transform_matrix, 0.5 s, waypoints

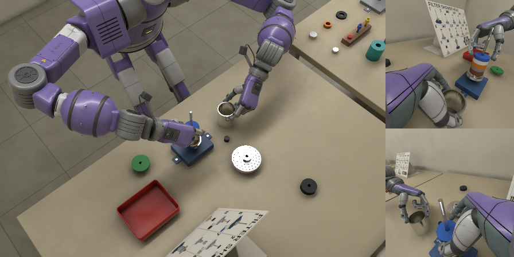R 494 -124 131, -32 56 -76, 87 50 0, 34, tips 15 13 124, 15 81 126, 6 44 74, -10 40 66. L 473 34 72, -32 -55 -77, -87 50 0, 36, tips 15 -11 124, 15 -80 125, 6 -45 66, -10 -41 59. Base. Camera 1044 -469 1142, -45 29 -84, 57 82 -2
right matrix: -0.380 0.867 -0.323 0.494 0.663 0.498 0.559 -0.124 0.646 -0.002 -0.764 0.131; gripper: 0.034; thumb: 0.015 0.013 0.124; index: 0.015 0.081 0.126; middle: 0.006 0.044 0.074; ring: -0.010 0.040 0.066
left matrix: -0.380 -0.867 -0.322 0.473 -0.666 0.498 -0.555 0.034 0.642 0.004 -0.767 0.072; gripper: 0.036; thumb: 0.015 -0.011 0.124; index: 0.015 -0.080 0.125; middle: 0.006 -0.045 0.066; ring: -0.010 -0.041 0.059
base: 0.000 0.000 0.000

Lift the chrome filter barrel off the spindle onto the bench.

right matrix: -0.380 0.867 -0.322 0.494 0.663 0.498 0.559 -0.124 0.646 -0.001 -0.764 0.131; gripper: 0.023; thumb: 0.015 0.020 0.124; index: 0.015 0.071 0.126; middle: 0.006 0.043 0.074; ring: -0.010 0.041 0.066
left matrix: -0.380 -0.867 -0.322 0.473 -0.667 0.498 -0.555 0.034 0.641 0.004 -0.767 0.073; gripper: 0.040; thumb: 0.015 -0.008 0.124; index: 0.015 -0.083 0.125
